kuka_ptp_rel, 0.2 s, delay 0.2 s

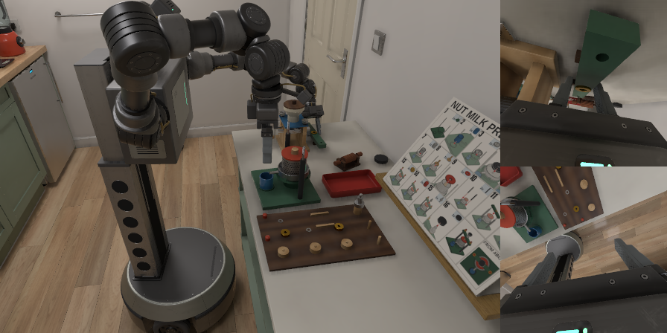R joints -17 142 34 108 -76 48 139, 423 -387 344, 0 0 -100, 0 -100 0, 110. L joints 85 41 -98 69 -47 31 50, 654 248 29, 14 -66 -74, 98 22 0, 40. Torso joints 642. Base. Camera 403 -1100 768, -2 83 -56, 100 2 -2

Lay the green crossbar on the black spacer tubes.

L: GRIP(0.0)
